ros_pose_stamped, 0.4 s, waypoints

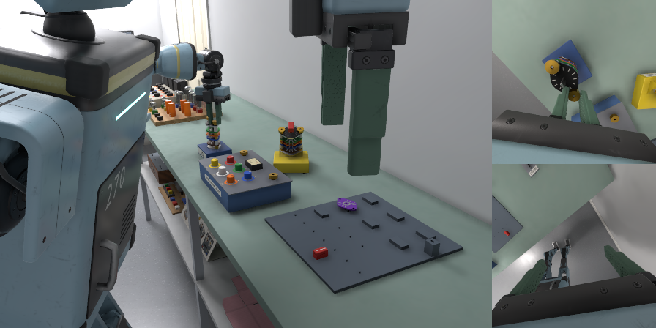R 397 -312 441, 0 0 -100, 0 -100 0, 110. L 175 770 146, 0 0 -100, 92 -38 0, 20. Base. Camera 325 -639 547, -3 93 -37, 100 2 -4
right_pose: {position: {x: 0.3972, y: -0.3124, z: 0.4413}, orientation: {x: 1.000, y: 0.000, z: 0.000, w: 0.000}}
right_gripper: {position: 0.1100}
left_pose: {position: {x: 0.1748, y: 0.7703, z: 0.1455}, orientation: {x: 0.832, y: 0.555, z: -0.001, w: 0.002}}
left_gripper: {position: 0.0202}
base: {forward: 0.0000, left: 0.0000, turn_left: 0.000}

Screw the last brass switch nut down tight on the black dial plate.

right_pose: {position: {x: 0.3975, y: -0.3124, z: 0.4413}, orientation: {x: 1.000, y: 0.000, z: 0.000, w: 0.000}}
left_pose: {position: {x: 0.1757, y: 0.7702, z: 0.1455}, orientation: {x: 0.989, y: 0.146, z: 0.002, w: 0.004}}
left_gripper: {position: 0.0112}
